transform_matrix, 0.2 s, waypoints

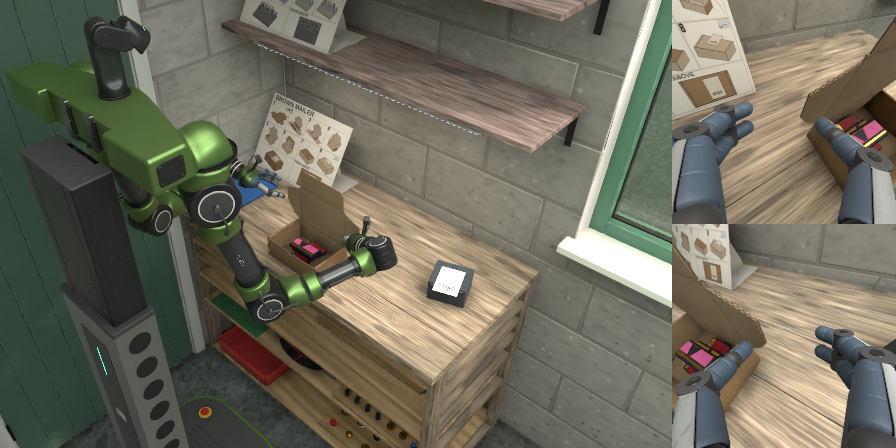R 615 -236 1029, 73 44 -53, 51 -86 0, 69, tips 0 -44 146, 12 42 147, -12 42 147. L 624 170 1027, 71 -47 -53, -55 -84 1, 68, tips 0 43 146, 12 -42 147, -12 -42 147. Camera -544 -1165 2274, 58 53 -62, 67 -74 0
right matrix: 0.454 0.513 0.728 0.615 0.270 -0.858 0.437 -0.236 0.849 -0.001 -0.528 1.029; gripper: 0.069; thumb: 0.000 -0.044 0.146; index: 0.012 0.042 0.147; middle: -0.012 0.042 0.147
left matrix: 0.449 -0.549 0.705 0.624 -0.288 -0.836 -0.467 0.170 0.846 0.007 -0.533 1.027; gripper: 0.068; thumb: 0.000 0.043 0.146; index: 0.012 -0.042 0.147; middle: -0.012 -0.042 0.147

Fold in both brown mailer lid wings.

right matrix: 0.454 0.514 0.728 0.623 0.270 -0.858 0.437 -0.201 0.849 -0.002 -0.528 1.029; gripper: 0.062; thumb: 0.000 -0.040 0.146; index: 0.012 0.037 0.147; middle: -0.012 0.037 0.147
left matrix: 0.450 -0.549 0.705 0.630 -0.289 -0.836 -0.467 0.134 0.845 0.006 -0.535 1.027; gripper: 0.060; thumb: 0.000 0.039 0.146; index: 0.012 -0.037 0.147; middle: -0.012 -0.037 0.147
